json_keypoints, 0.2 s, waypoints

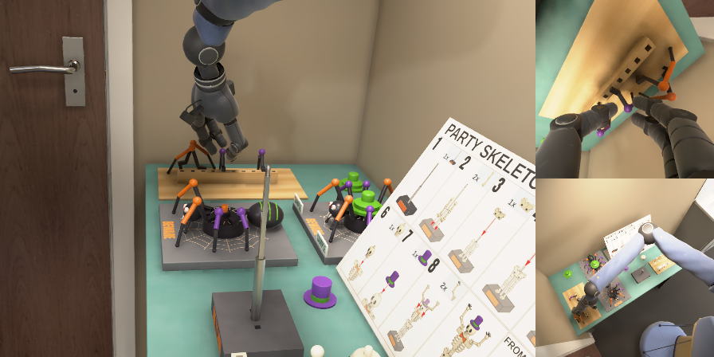R 886 -69 878, 44 16 -89, 6 98 20, 22, tips 0 -23 177, 15 21 178, -15 22 178. Base. Camera 20 -826 1276, 75 55 -37, 61 -79 8
{"arm": {"points": [833.5, -87.6, 983.9, 884.7, -89.5, 873.3, 887.3, -48.3, 881.9], "thumb": [0.0, -23.1, 176.8], "index": [15.2, 21.5, 178.0], "middle": [-15.2, 21.5, 178.1]}, "base": [0.0, 0.0, 0.000]}

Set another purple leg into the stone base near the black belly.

{"arm": {"points": [835.9, -86.7, 979.1, 887.3, -88.8, 868.7, 889.9, -47.4, 877.3], "thumb": [0.0, -22.7, 176.9], "index": [15.2, 21.9, 178.1], "middle": [-15.2, 21.9, 178.2]}}
